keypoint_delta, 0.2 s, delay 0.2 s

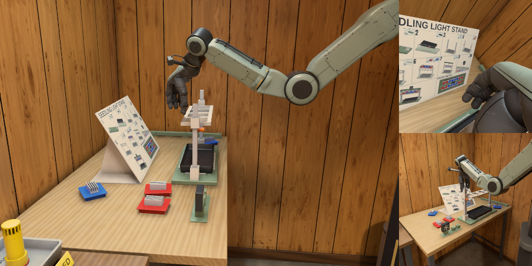R -77 209 1106, -1 100 2, -48 -2 88, 74, tips 19 10 148, 28 103 150, 5 103 149, -16 103 146. Base. Camera 489, 0 27 96, 100 -1 0

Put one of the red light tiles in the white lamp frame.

R475547423527498510479501485t500500500i500500500m500500500r500500500 B500500500
